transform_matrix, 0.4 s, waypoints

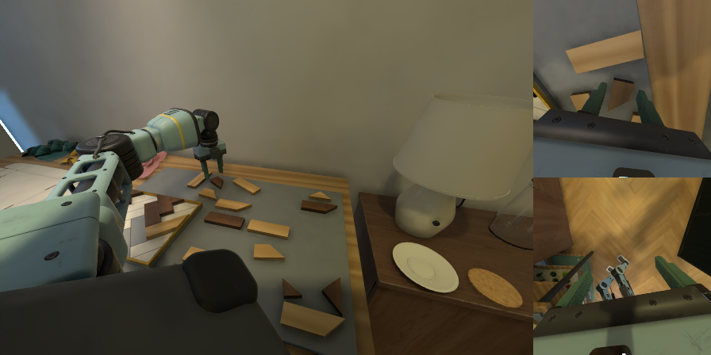R 286 -401 148, 1 -1 -100, -57 -82 0, 110. L 381 738 55, 0 0 -100, 98 18 0, 53. Base. Head 55 32. Camera 174 73 447, 49 70 -53, 82 -57 0
right matrix: 0.820 -0.572 0.011 0.286 -0.572 -0.820 -0.009 -0.401 0.014 0.001 -1.000 0.148; gripper: 0.110
left matrix: -0.178 0.984 -0.002 0.381 0.984 0.178 0.004 0.738 0.004 -0.002 -1.000 0.055; gripper: 0.053
base: 0.000 0.000 0.000
head: 0.961 0.559

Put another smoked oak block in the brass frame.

left matrix: -0.183 0.983 0.000 0.382 0.983 0.183 0.008 0.737 0.008 0.002 -1.000 0.032
head: 0.959 0.559
